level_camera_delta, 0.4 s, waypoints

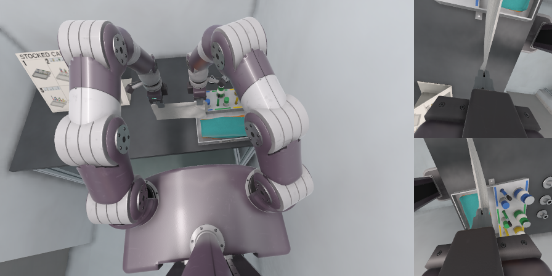R -32 664 471, -1 100 -1, -10 1 100, 2. L -202 663 457, 0 100 0, 9 0 -100, 2. Base. Head -6 66. Camera 854, 0 91 41, 100 0 0

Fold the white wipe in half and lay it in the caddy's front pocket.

R570501513501499500503 L571499511500500500499 B500500500 E502498
